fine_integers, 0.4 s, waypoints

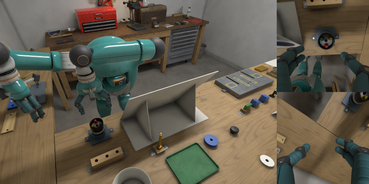R 433 -365 202, 0 0 -100, 74 68 0, 59, tips 0 -39 146, 12 38 147, -12 37 147. L 440 -142 158, 1 1 -100, 0 -100 -1, 85, tips 0 52 146, 12 -51 147, -12 -51 146. Base. Camera 930 -119 603, -74 25 -62, 33 94 -1
43321,-36480,20195,-12627,-28752,46,5949,0,-3892,14555,1152,3803,14685,-1151,3730,14710,44027,-14182,15762,-31352,-19,-154,8521,0,5163,14577,1151,-5082,14670,-1152,-5054,14644,0,0,0

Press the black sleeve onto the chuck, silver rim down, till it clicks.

43325,-36468,20169,-12627,-28753,53,5979,0,-3880,14568,1152,3826,14683,-1151,3767,14713,42002,-11936,19079,-31337,-26,-137,8527,0,5154,14592,1152,-5076,14674,-1151,-5096,14627,8,-9,-1
